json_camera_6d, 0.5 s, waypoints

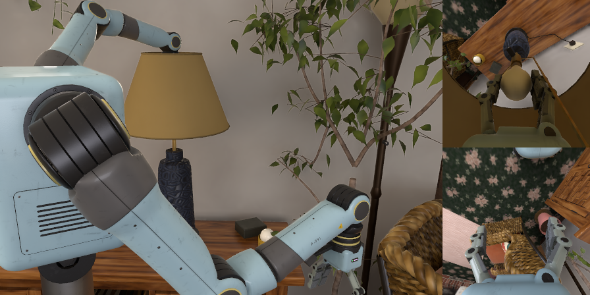R 251 336 827, -2 97 26, -47 -24 85, 104. L -183 -164 1446, 2 95 30, -80 -17 58, 55. Camera 812, 1 -96 -27
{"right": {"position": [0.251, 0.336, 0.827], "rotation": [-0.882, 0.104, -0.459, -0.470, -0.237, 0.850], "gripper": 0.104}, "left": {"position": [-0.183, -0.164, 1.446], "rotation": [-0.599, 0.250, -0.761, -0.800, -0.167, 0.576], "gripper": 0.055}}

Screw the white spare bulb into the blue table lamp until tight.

{"right": {"position": [0.251, 0.336, 0.827], "rotation": [-0.882, 0.104, -0.459, -0.470, -0.237, 0.850], "gripper": 0.104}, "left": {"position": [-0.183, -0.163, 1.447], "rotation": [-0.947, 0.117, -0.298, -0.319, -0.255, 0.913], "gripper": 0.052}}
